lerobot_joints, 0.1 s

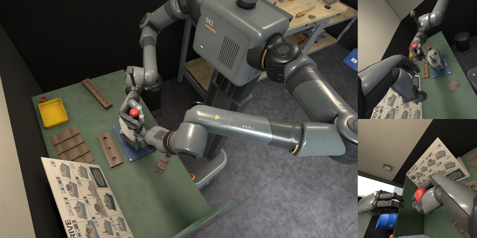R joints 9 49 -46 124 31 -14 116, 488 14 1149, -1 100 -1, 93 0 -37, 0, tips 16 37 122, 24 50 125, 6 50 123, -14 60 120. L joints 68 83 -70 125 110 -46 -29, 491 140 1164, 0 -1 -100, -22 97 -1, 58, tips 16 -9 124, 27 -84 125, 6 -84 125, -13 -40 67. Torso joints 843. Base. Camera 698 393 1807, -42 -39 -82, -77 63 10
{"right_j1.pos": 9.2, "right_j2.pos": 48.6, "right_j3.pos": -46.1, "right_j4.pos": 124.1, "right_j5.pos": 30.7, "right_j6.pos": -13.9, "right_j7.pos": 115.6, "right_grip.pos": 0, "right_thumb_x.pos": 15.9, "right_thumb_y.pos": 36.8, "right_thumb_z.pos": 122.1, "right_index_x.pos": 23.7, "right_index_y.pos": 49.8, "right_index_z.pos": 124.7, "right_middle_x.pos": 5.6, "right_middle_y.pos": 49.8, "right_middle_z.pos": 123.3, "right_ring_x.pos": -13.7, "right_ring_y.pos": 59.9, "right_ring_z.pos": 120.3, "left_j1.pos": 67.9, "left_j2.pos": 83.4, "left_j3.pos": -69.7, "left_j4.pos": 124.5, "left_j5.pos": 109.8, "left_j6.pos": -46.3, "left_j7.pos": -29.3, "left_grip.pos": 60, "left_thumb_x.pos": 16.4, "left_thumb_y.pos": -9.4, "left_thumb_z.pos": 123.5, "left_index_x.pos": 26.9, "left_index_y.pos": -83.5, "left_index_z.pos": 124.9, "left_middle_x.pos": 5.6, "left_middle_y.pos": -83.6, "left_middle_z.pos": 124.7, "left_ring_x.pos": -13.1, "left_ring_y.pos": -40.3, "left_ring_z.pos": 66.9, "t1.pos": 842.9, "forward.pos": 0.0, "left.pos": 0.0, "turn_left.pos": 0.0}

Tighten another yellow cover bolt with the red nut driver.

{"right_j1.pos": -3.1, "right_j2.pos": 31.2, "right_j3.pos": -39.8, "right_j4.pos": 124.0, "right_j5.pos": 8.7, "right_j6.pos": -23.0, "right_j7.pos": 120.5, "right_grip.pos": 0, "right_thumb_x.pos": 18.0, "right_thumb_y.pos": 44.7, "right_thumb_z.pos": 120.2, "right_index_x.pos": 22.7, "right_index_y.pos": 41.6, "right_index_z.pos": 121.6, "right_middle_x.pos": 5.6, "right_middle_y.pos": 49.8, "right_middle_z.pos": 123.3, "right_ring_x.pos": -13.8, "right_ring_y.pos": 59.7, "right_ring_z.pos": 120.3, "left_j1.pos": 67.8, "left_j2.pos": 83.6, "left_j3.pos": -69.7, "left_j4.pos": 124.7, "left_j5.pos": 109.9, "left_j6.pos": -46.2, "left_j7.pos": -29.4, "left_grip.pos": 61, "left_thumb_x.pos": 16.5, "left_thumb_y.pos": -9.1, "left_thumb_z.pos": 123.5, "left_index_x.pos": 27.4, "left_index_y.pos": -83.7, "left_index_z.pos": 124.9, "left_middle_x.pos": 5.6, "left_middle_y.pos": -83.8, "left_middle_z.pos": 124.7, "left_ring_x.pos": -13.2, "left_ring_y.pos": -40.3, "left_ring_z.pos": 67.0, "t1.pos": 842.9, "forward.pos": -0.1, "left.pos": -0.1, "turn_left.pos": 0.0}
